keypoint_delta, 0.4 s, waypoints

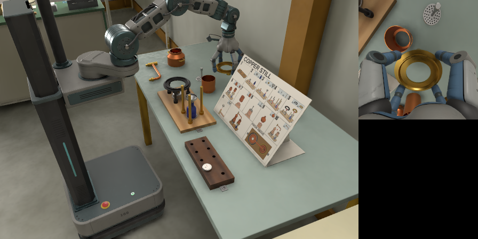R 211 689 1349, 1 100 0, 93 -1 36, 112, tips 0 -66 157, 66 0 157, 0 65 157, -65 0 158. Base. Camera 1534, -3 60 80, 100 4 0

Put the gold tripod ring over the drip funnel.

R388444390508500518489502480t500519499i472500498m500473498r528500498 B500500500
